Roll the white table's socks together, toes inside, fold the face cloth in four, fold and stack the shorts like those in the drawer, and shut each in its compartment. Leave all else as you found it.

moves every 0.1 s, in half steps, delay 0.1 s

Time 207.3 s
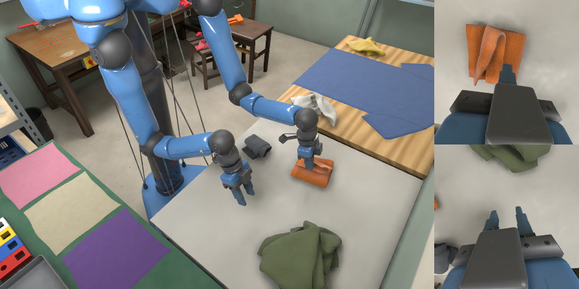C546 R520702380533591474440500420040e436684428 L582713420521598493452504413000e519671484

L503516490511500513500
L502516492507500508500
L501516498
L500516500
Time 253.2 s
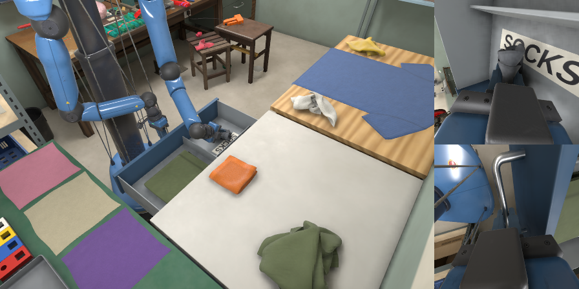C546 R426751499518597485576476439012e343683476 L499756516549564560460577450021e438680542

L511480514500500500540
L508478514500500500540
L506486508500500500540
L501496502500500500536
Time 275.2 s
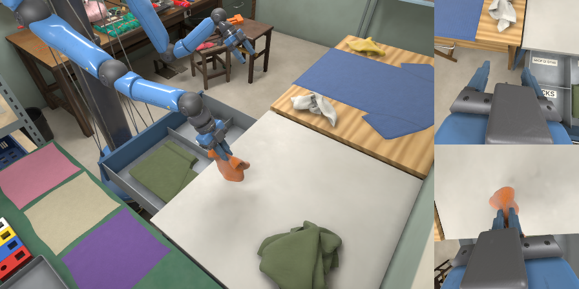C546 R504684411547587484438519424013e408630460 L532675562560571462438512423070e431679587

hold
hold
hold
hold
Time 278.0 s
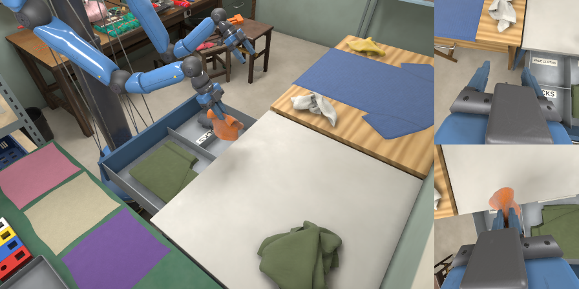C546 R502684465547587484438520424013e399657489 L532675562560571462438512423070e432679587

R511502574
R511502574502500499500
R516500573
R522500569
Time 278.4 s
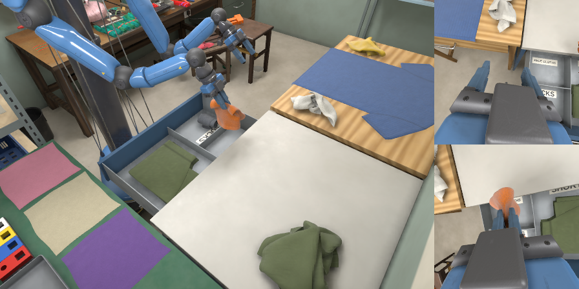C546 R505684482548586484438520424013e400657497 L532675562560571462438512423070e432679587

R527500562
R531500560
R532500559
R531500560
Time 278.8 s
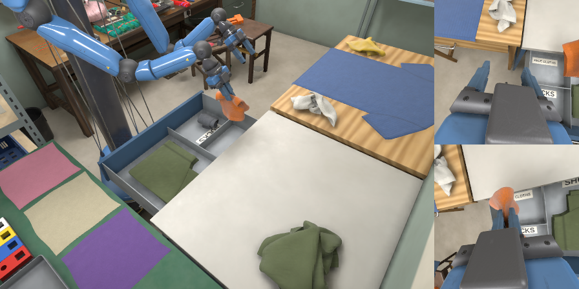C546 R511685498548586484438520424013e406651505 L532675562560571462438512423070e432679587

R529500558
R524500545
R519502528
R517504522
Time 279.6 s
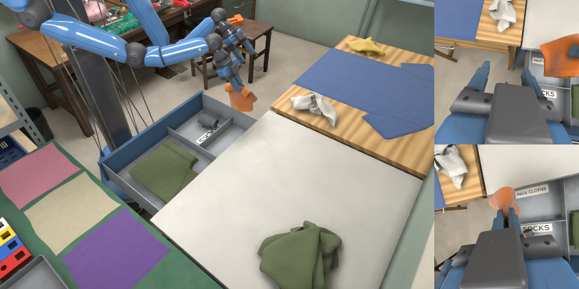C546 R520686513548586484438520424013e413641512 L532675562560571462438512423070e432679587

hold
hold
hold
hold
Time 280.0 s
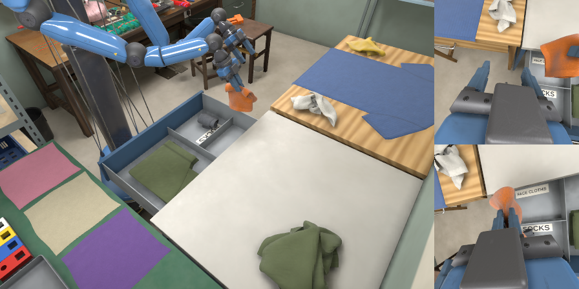C546 R520686513548586484438520424013e413641512 L532675562560571462438512423070e432679587

R499498498
hold
hold
hold
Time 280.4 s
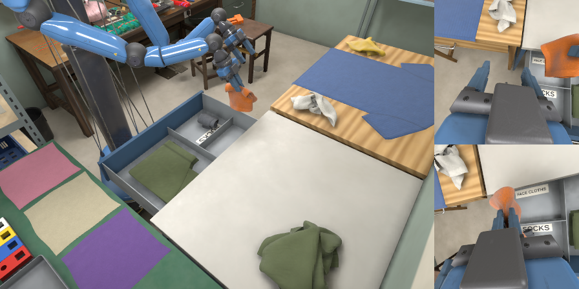C546 R520686512548586484438520424013e413641512 L532675562560571462438512423070e432679587

hold
hold
hold
hold
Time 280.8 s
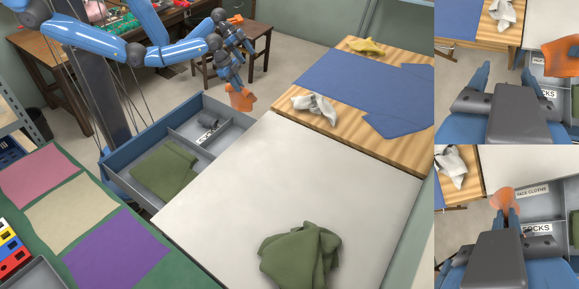C546 R520686512548586484438520424013e413641512 L532675562560571462438512423070e432679587

hold
hold
hold
hold
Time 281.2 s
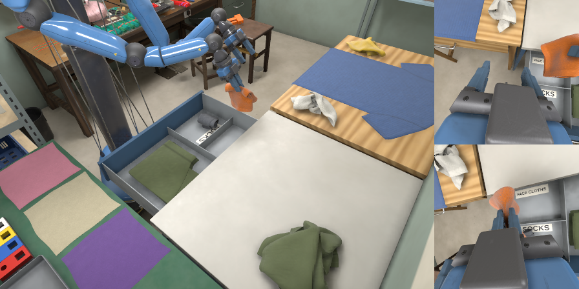C546 R520686512548586484438520424013e413641512 L532675562560571462438512423070e432679587

hold
hold
hold
hold
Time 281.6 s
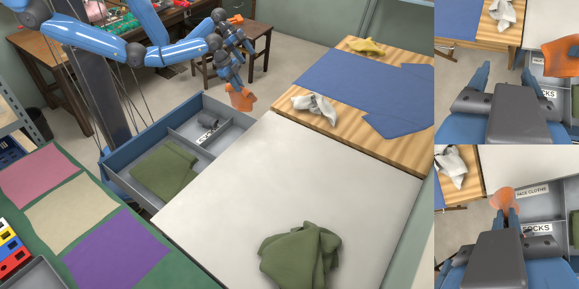C546 R520686512548586484438520424013e413641512 L532675562560571462438512423070e432679587

hold
hold
hold
hold
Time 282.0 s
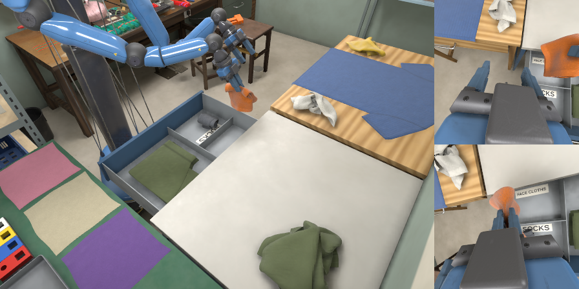C546 R520686512548586484438520424013e413641512 L532675562560571462438512423070e432679587

R500506500e500506500 L500506500e500506500
R500518500e500518500 L500518500e500518500
R500530500e500532500 L500530500e500532500
R500540500e500540500 L500540500e500540500
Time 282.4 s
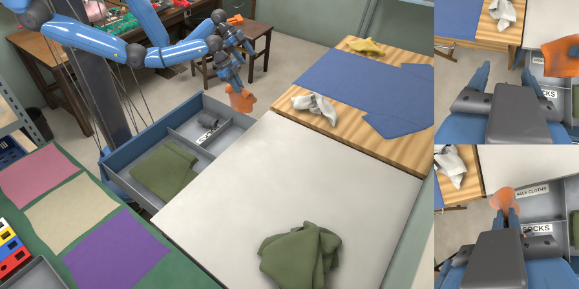C546 R520688512548586484438520424013e413642512 L532677562560571462438512423070e431681587

R500550500e500542500 L500550500e496544501
R500548500e500542500 L500550500e496542501
R500540500e500540500 L498542501e500540500
R498538501e500540500 L497538500e500540500
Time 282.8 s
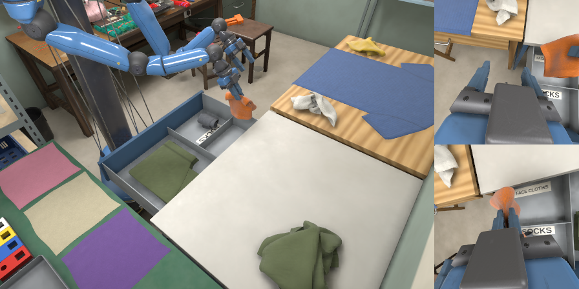C546 R520699512548586484438520424013e413652512 L532688562560571462438512423070e431691587

R498538501e500540500 L497538500e500540500
R500538500e500540500 L500538500e502540499
R500538500e500540500 L500538500e503540500
R500536500e500540500 L500536500e503540500
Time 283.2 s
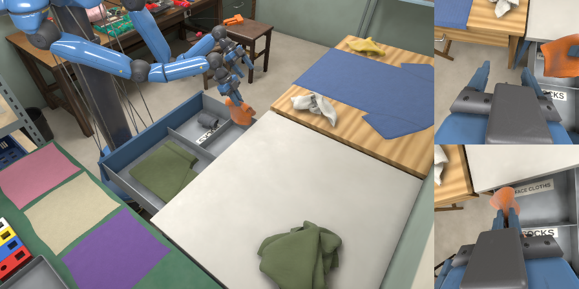C546 R520708512548586484438520424013e413661512 L532697562560571462438512423070e431700587

R500538500e500540500 L500538500e502540499
R500540500e500540500 L500540500e500540500
R500540500e500540500 L500540500e500540500
R500538500e500540500 L498538501e500540500
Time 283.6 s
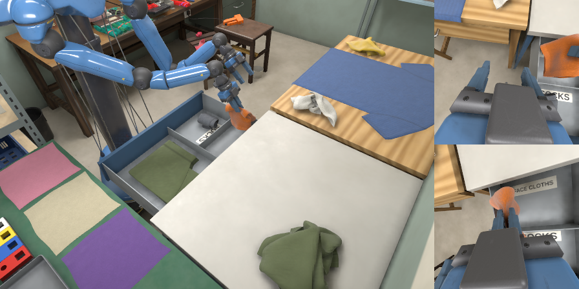C546 R520716512548586484438520424013e413670512 L532705562560571462438512423070e431709587

R500530500e500540500 L498530501e504538499
R498518501e500532500 L500518500e507530500
L500506500
hold
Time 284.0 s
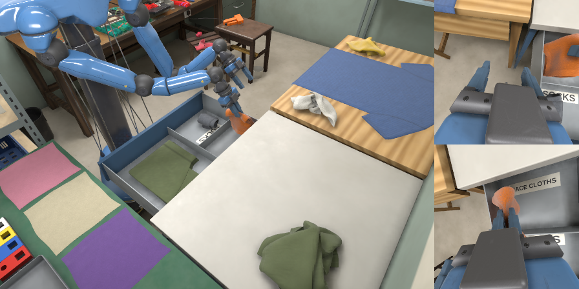C546 R520723512548586484438520424013e413678512 L532712562560571462438512423070e432717587

hold
hold
hold
hold
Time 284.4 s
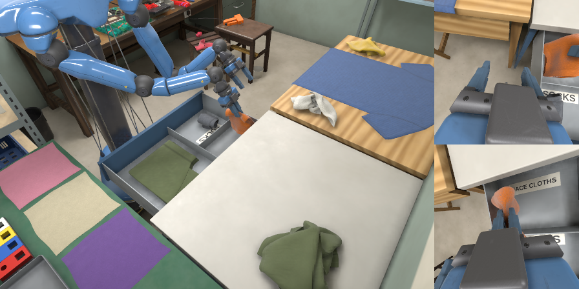C546 R520723513548586484438520424013e413678512 L532712562560571462438512423070e432717587

R499500498
hold
hold
hold
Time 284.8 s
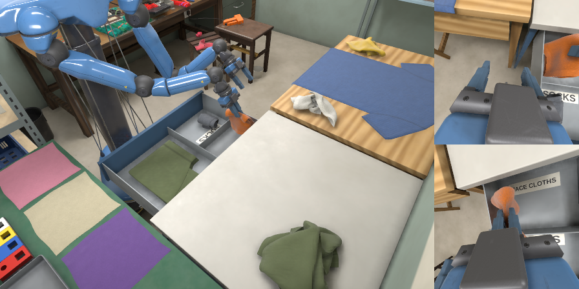C546 R520723512548586484438520424013e413678512 L532712562560571462438512423070e432717587

hold
hold
hold
hold
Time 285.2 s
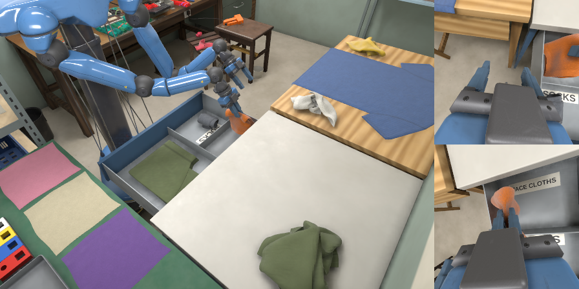C546 R520723512548586484438520424013e413678512 L532712562560571462438512423070e432717587

hold
hold
hold
hold
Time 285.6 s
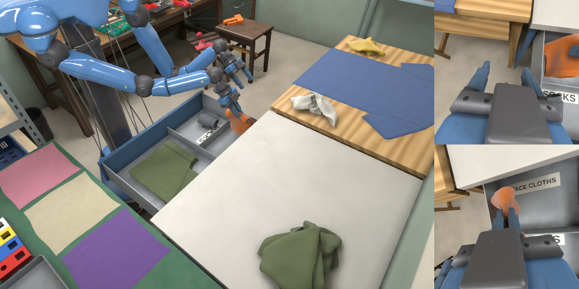C546 R520723512548586484438520424013e413678512 L532712562560571462438512423070e432717587

hold
R504510499
R506520498
R508522497
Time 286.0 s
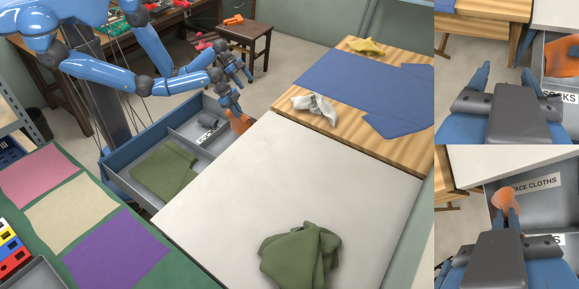C546 R520724512548586484438520424013e413678512 L532712562560571462438512423070e432717587

R508524497502500499500
R503530490503500498500
R498536484505500496500
R495540481506500495500
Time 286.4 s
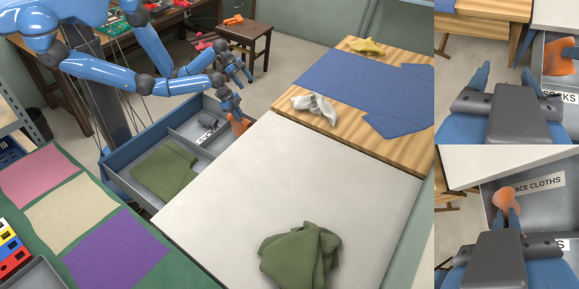C546 R522730511548586485438521424013e414676511 L532712562560571462438512423070e431717587

R494542479506500495500
R488542474505500494500
R479542469505500494500
R476542465506500495500
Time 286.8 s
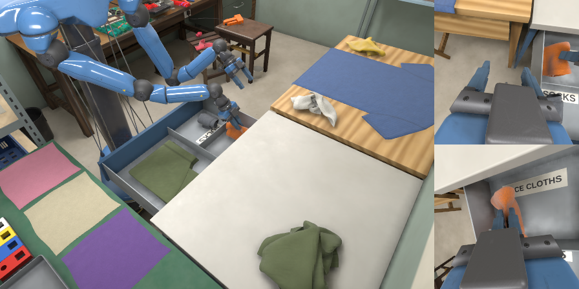C546 R520740506551585488439526425013e411682507 L532712562560571462438512423070e432717587

R476542465506500495500
R476540465506500495500
R473534465505500496500
R473530465505500496500
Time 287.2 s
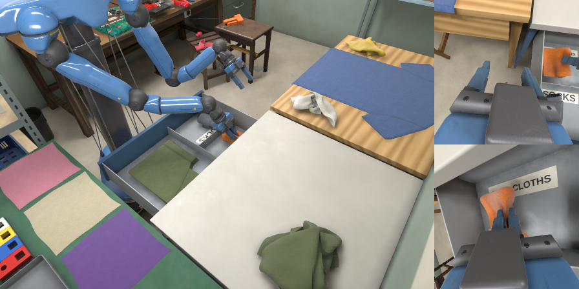C546 R515749498554584492440532427013e404692502 L532712562560571462438512423070e432717587

R473530465
R474524469
R478518471502500499500
R481516475
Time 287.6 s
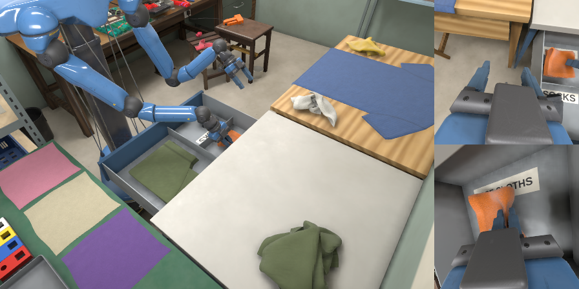C546 R509755491555583494440534427013e397698499 L532712562560571462438512423070e431717587

R482514476500500500500
R488508484
hold
R497506500
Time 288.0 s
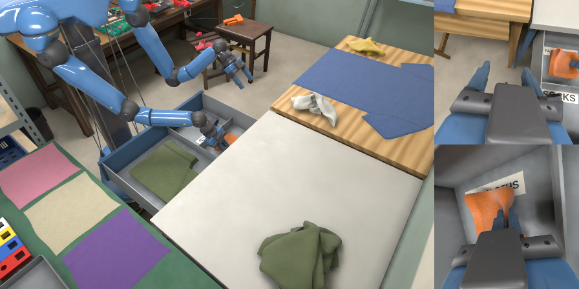C546 R506758486556583494441535427013e394701497 L532712562560571462438512423070e431717587

hold
R497504500500500500539
R496504498
R495504496
R494504495500500503500
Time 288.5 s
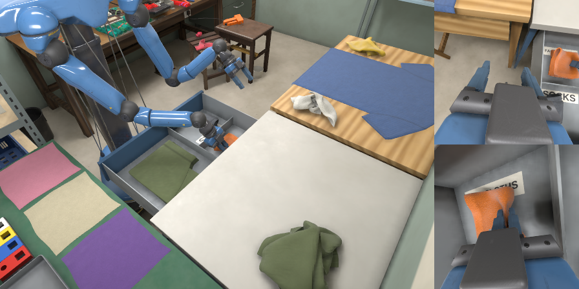C546 R505758486556582494441535427013e393701497 L532712562560571462438512423070e431717587

R494502495
R495500494
R492502493
R494500492
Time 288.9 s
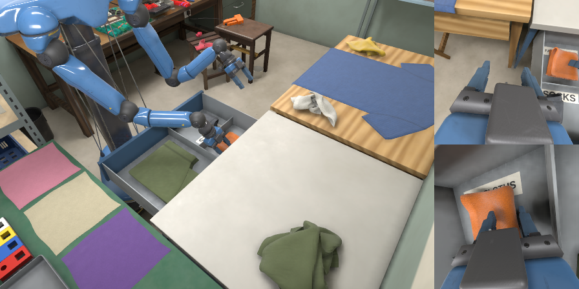C546 R504757485556583494441534427051e392702496 L532712562560571462438512423070e431717587

R495496494
R495484496
R496472501
R496468501
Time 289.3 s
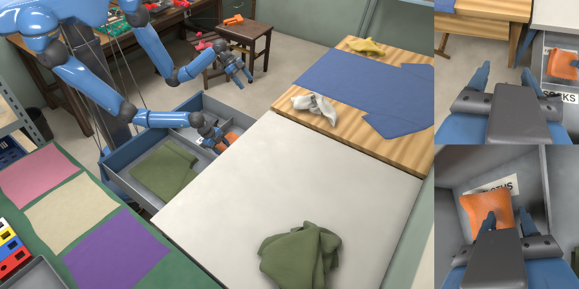C546 R503756483555583494440534427052e391703496 L532713562560571462438512423070e431717587

R496470501
R497482500
hold
hold
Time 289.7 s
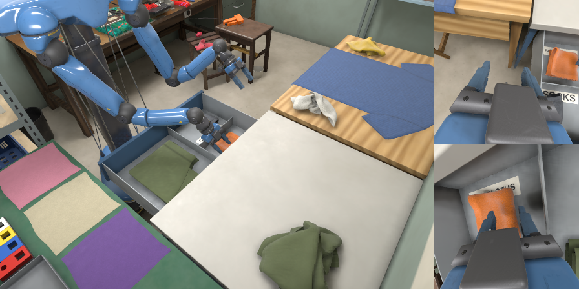C546 R502750484555583494441534427052e390704496 L532712562560571462438512423070e432717587

R488474504496502508500
R476448508491506517500
R473438508489508521500
R470440507489508521500
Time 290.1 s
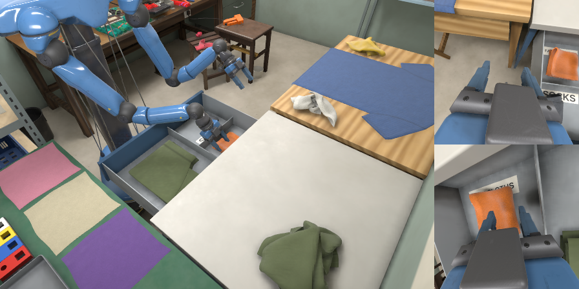C546 R499745484550586490437528427052e391703497 L532712562560571462438512423070e432717587

R463452508491512522500
R454464510494518522500
R450470510494522522500
R449470509494522522500
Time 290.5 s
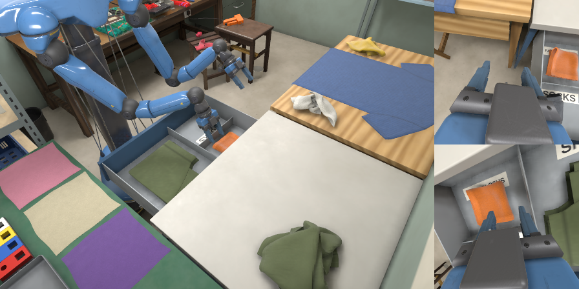C546 R491734486534592480427512432052e394701500 L532713562560571462438512423070e431717587

R450470510495522524500
R454472510494520522500
R472482506495512514500
R488492501
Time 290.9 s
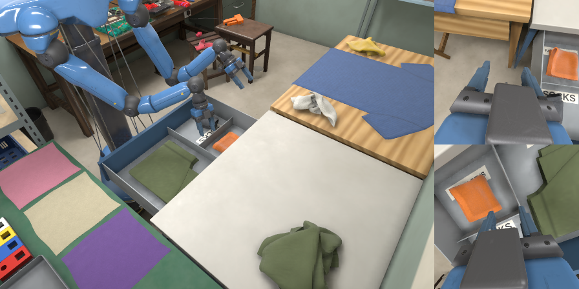C546 R481728488515595472417497445052e397699503 L532712562560571462438512423070e431717587

hold
R500500500
hold
hold
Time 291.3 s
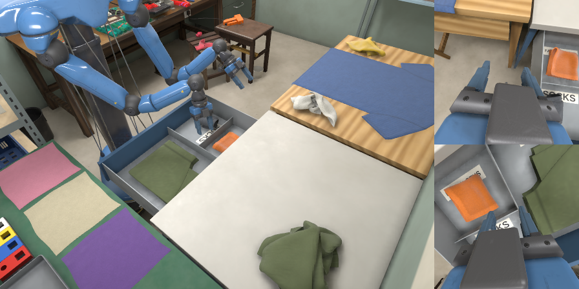C546 R479727488512595471416495446052e397698503 L532712562560571462438512423070e431717587

R500500500 L500498500
L499496498
Re499494498 L499490498e500492500
Re497488500 L500486500e500486500
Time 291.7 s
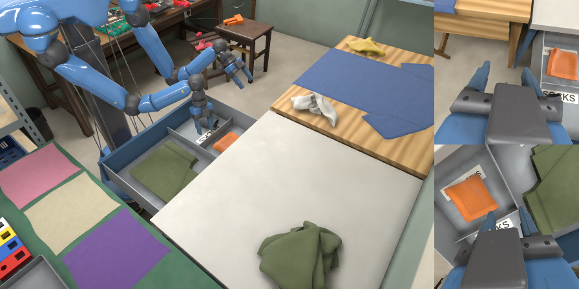C546 R479727488512595471416494446052e397698503 L532712562560571462438512423070e432717587

Re496486498 L500484500e500482500
Re494484499 L498480501e500480500
R500502500e494480499 L498476501e500476500
Re494478499 L500472500e500472500
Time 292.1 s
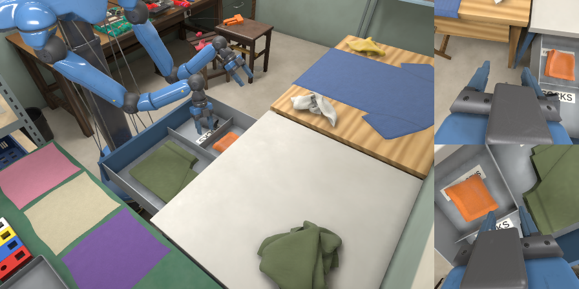C546 R480727488512595471416494446052e396695503 L532708562560571462438512423070e432713587

Re492476499 L500470500e500468500
Re492472499 L500466500e500466500
Re492470499 L500464500e500462500
Re492466499 L500460500e500460500
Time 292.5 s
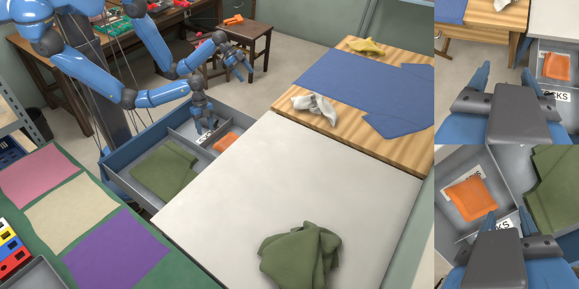C546 R480727488512595471416494446052e395690503 L532700562560571462438512423070e432706587

Re493464500 L500458500e500458500
Re494464499 L500458500e500458500
Re494464499 L497458500e500460500
Re496464498 L497456500e502460499
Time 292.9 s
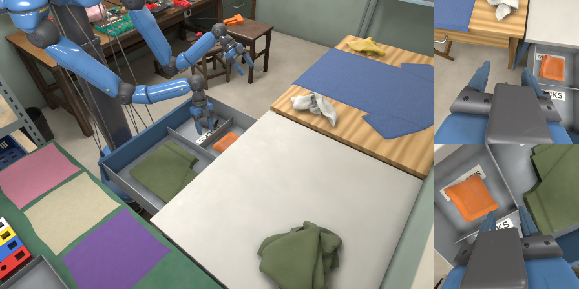C546 R480727488512595471416494446052e393682503 L532691562560571462438512423070e432697587

Re497464500 L500456500e503460500
Re497462500 L500456500e504460499
Re499462498 L500458500e503460500
Re500460500 L500458500e503460500
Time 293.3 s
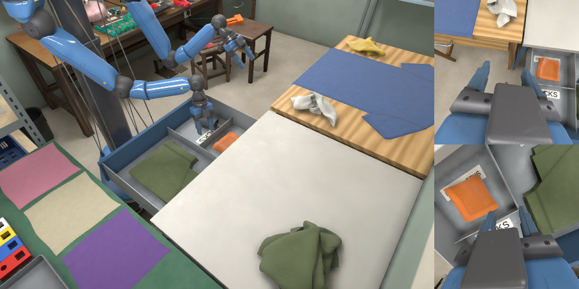C546 R480727488512595471416494446052e393673503 L532681562560571462438512423070e432688587

Re502460499 L500460500e500460500
Re502458499 L500460500e500460500
Re504458499 L498464501e497460500
Re504456499 L498466501e496462501
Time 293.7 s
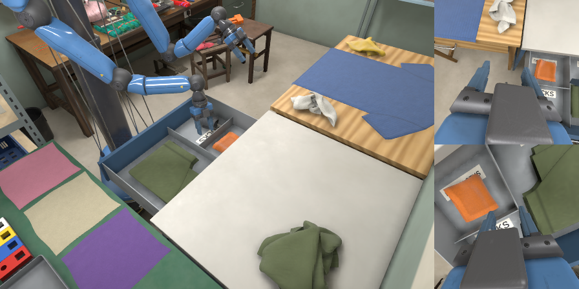C546 R480727488512595471416494446052e393664503 L532672562560571462438512423070e432679587

Re507456500 L500470500e496464501
Re507464500 L500472500e497468500
Re504472499 L500476500e500476500
R500498500e504478499 L500478500e500480500
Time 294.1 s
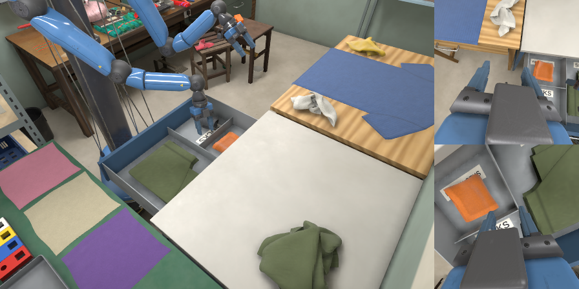C546 R479727488512595471416494446052e394655503 L532666562560571462438512423070e432671587

R500496500e504480499 L500482500e500484500
Re503486500 L500486500e500488500
L500492500e500492500
hold
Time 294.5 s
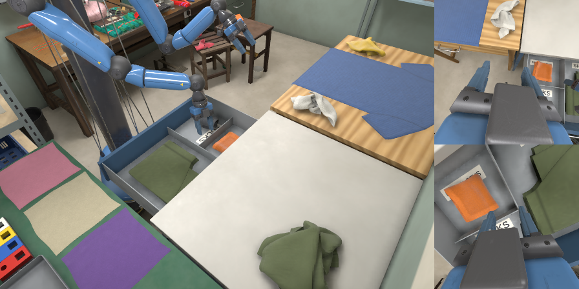C546 R480727488512595471416495446052e395650503 L532663562560571462438512423070e432667587

hold
hold
hold
R468504511507502502484
R440510523511504504500
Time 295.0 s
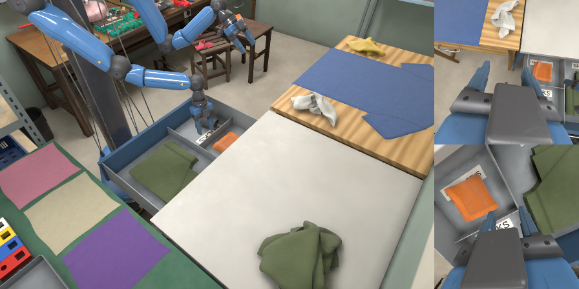C546 R479727489512595472416495446052e395650503 L532663562560571462438512423070e432667587

R428514527512506503500
R429512526512506503500 L497496500
R429514526514504505500
R431514528514504505500
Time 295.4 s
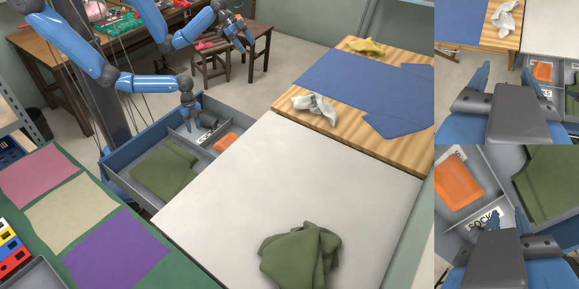C546 R463730495508598481414498449036e381660503 L532662562560571462438512423070e432667587

R432514527511504504500
R432512527511504504500
R429512526514504505500
R435512524511504504500
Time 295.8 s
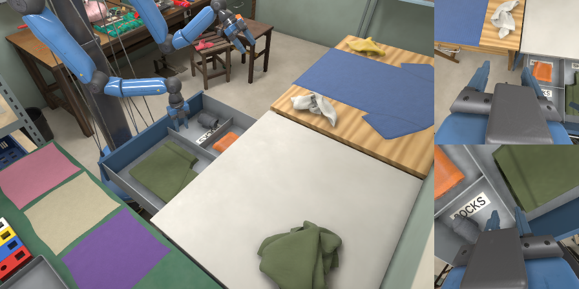C546 R448733501505599490412500452036e367666503 L532663562560571462438512423070e432667587

R461506515507504502500
hold
hold
hold
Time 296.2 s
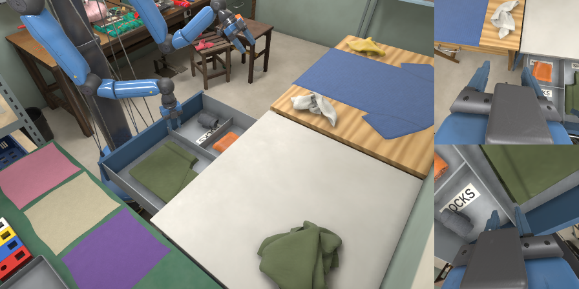C546 R441734503504600494411501454036e359669503 L532662562560571462438512423070e432667587

R500500500
R497496500500498500500
R488480501497486500500
R480464503496474498500
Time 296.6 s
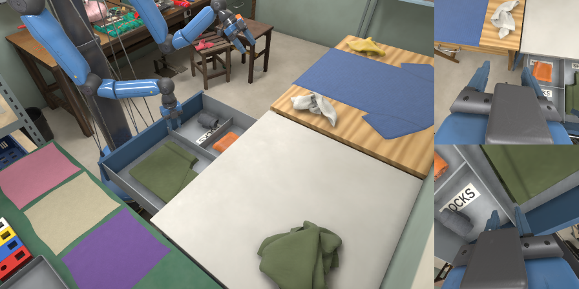C546 R441733503503600494412500452036e359669503 L532662562560571462438512423070e432667587

R475458504493470498500
R477456503493470498500
R477456503495470496500
R478460504495470496500
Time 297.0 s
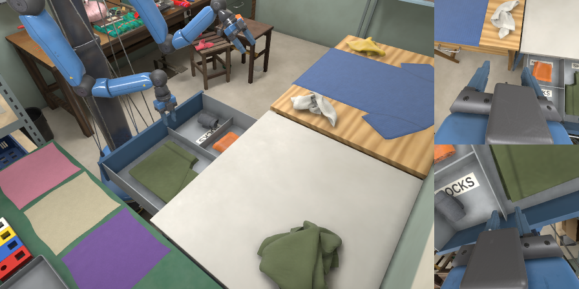C546 R435723504508599491428500431036e350671503 L532662562560571462438512423070e432667587

R479476506494470499500
R479492506494470502500
R478498507495472504500
R479500509494472502500
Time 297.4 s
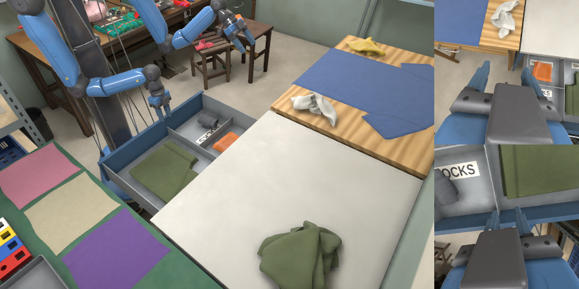C546 R431720505510599489443497418036e346672503 L532662562560571462438512423070e432667587

R479500509494470502500
R479500509496470501500
R479500509496470501500
R478500507494472502500
